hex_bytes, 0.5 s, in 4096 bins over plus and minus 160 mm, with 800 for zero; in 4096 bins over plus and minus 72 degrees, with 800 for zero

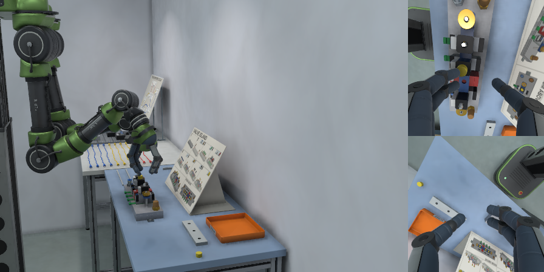R -200 413 1426, 0 100 0, -88 0 47, 35, tips 0 -26 146, 12 26 146, -12 26 147. L -237 518 1751, 0 100 0, 95 0 31, 52, tips 0 35 145, 12 -34 147, -12 -34 147. Base. Camera 1453, 0 21 98, 100 0 0

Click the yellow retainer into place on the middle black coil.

800800800800800800B838008008008008008008008008007E583B80480080080092F800800800800800800800800800800800800
